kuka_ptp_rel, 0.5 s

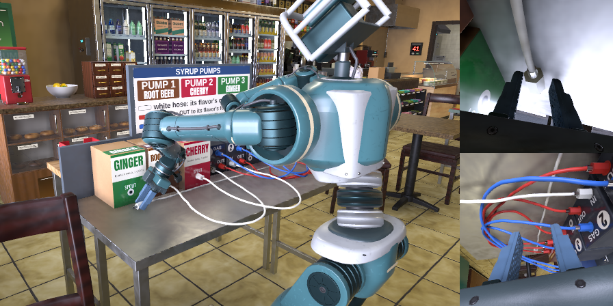R joints 104 17 -115 84 -98 97 -42, 534 -173 969, 17 -55 -82, 96 28 1, 35. L joints 84 25 -115 71 -119 80 -43, 580 277 819, 22 53 -82, -97 21 -12, 34. Torso joints 391. Base. Camera -461 844 1326, 70 -66 -27, -68 -73 2

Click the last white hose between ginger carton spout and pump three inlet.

L: PTP_REL {A1 -0.25, A2 -1.27, A3 0.15, A4 -1.98, A5 3.25, A6 2.82, A7 -4.13}
L: GRIP(33.4)
